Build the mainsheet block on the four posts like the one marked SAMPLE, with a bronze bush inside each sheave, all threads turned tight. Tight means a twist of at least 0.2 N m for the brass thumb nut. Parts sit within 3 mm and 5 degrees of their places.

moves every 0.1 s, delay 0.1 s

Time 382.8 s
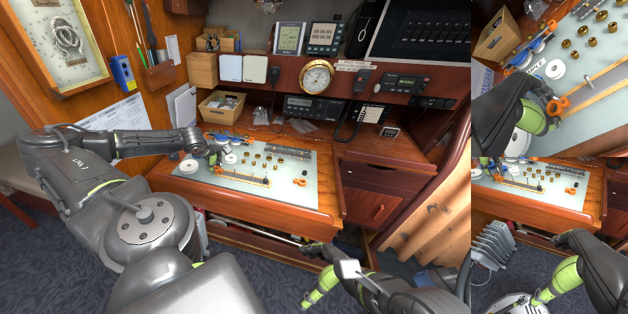C539 R540616292449586505529511595096t515488623i521606624m504606625r487607622l472604602e557626211 L481625389501600501471501404030t515477625i524431626m507433625r490457556l478458551e413556323 E559538

Lt500502500i500497500m500495500r500502506l500501504
Lt500499500r500501504l500501503
Ll501501506
Lr500499504
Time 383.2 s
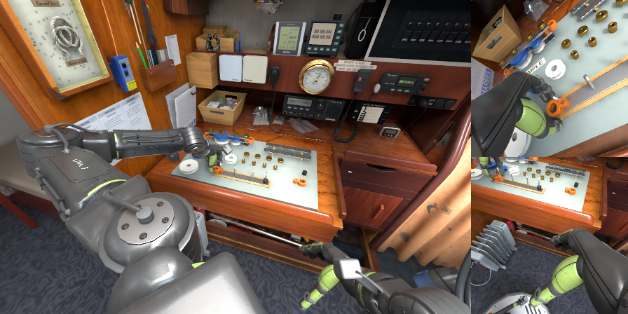C539 R540616292449586505529511595096t515488623i521606624m504606625r487607622l472604602e557626211 L481625389501600501471501404039t515481625i524426626m507427625r490460561l478460555e413556323 E559538

L500494499e499503498
L500485499r500500502e498502497
L502473500r500500502e497499497
L504462501r500501501e499498499
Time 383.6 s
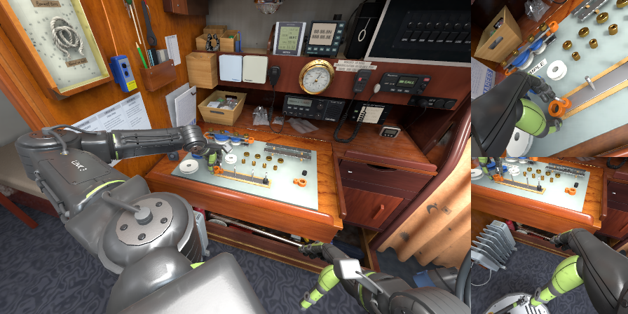C539 R540616292449586505529511595096t515488623i521606624m504606625r487607622l472604602e557626211 L482619389501600501471501404039t515480625i524426626m507427625r490459565l479461559e412557321 E559538

L515463506t500494500i500506500m500505500r500501502e507499511
L532476514500501500500e521500528
L545493521i500506500m500505500
L548504523m500501500
